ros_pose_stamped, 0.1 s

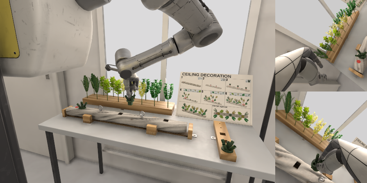R 573 -89 133, -1 -1 -100, 100 -10 -1, 1, tips 16 38 134, 18 61 136, 7 48 68, -12 47 60. L 614 390 289, 10 24 -97, -90 44 1, 11, tips 15 -31 134, 17 -70 135, 7 -47 80, -11 -44 71. Base. Camera -234 -334 397, 93 24 -27, 24 -97 0
right_pose: {position: {x: 0.5731, y: -0.0889, z: 0.1332}, orientation: {x: 0.740, y: 0.673, z: -0.004, w: 0.000}}
right_gripper: {position: 0.0008}
right_thumb: {thumb_x: 0.0164, thumb_y: 0.0376, thumb_z: 0.1341}
right_index: {index_x: 0.0176, index_y: 0.0609, index_z: 0.1357}
right_middle: {middle_x: 0.0071, middle_y: 0.0483, middle_z: 0.0682}
right_ring: {ring_x: -0.0115, ring_y: 0.0467, ring_z: 0.0604}
left_pose: {position: {x: 0.6143, y: 0.3904, z: 0.2891}, orientation: {x: -0.525, y: 0.841, z: 0.074, w: 0.109}}
left_gripper: {position: 0.0112}
left_thumb: {thumb_x: 0.0154, thumb_y: -0.0310, thumb_z: 0.1340}
left_index: {index_x: 0.0166, index_y: -0.0704, index_z: 0.1353}
left_middle: {middle_x: 0.0071, middle_y: -0.0466, middle_z: 0.0798}
left_ring: {ring_x: -0.0110, ring_y: -0.0437, ring_z: 0.0712}
base: {forward: 0.0000, left: 0.0000, turn_left: 0.000}

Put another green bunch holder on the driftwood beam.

right_pose: {position: {x: 0.5697, y: -0.0470, z: 0.1141}, orientation: {x: 0.739, y: 0.673, z: -0.003, w: 0.000}}
right_gripper: {position: 0.0000}
right_thumb: {thumb_x: 0.0174, thumb_y: 0.0433, thumb_z: 0.1321}
right_index: {index_x: 0.0188, index_y: 0.0544, index_z: 0.1334}
right_middle: {middle_x: 0.0071, middle_y: 0.0483, middle_z: 0.0697}
right_ring: {ring_x: -0.0110, ring_y: 0.0457, ring_z: 0.0619}
left_thumb: {thumb_x: 0.0153, thumb_y: -0.0312, thumb_z: 0.1339}
left_index: {index_x: 0.0160, index_y: -0.0708, index_z: 0.1353}
left_middle: {middle_x: 0.0071, middle_y: -0.0466, middle_z: 0.0800}
left_ring: {ring_x: -0.0110, ring_y: -0.0437, ring_z: 0.0713}
base: {forward: 0.0001, left: 0.0000, turn_left: 0.000}
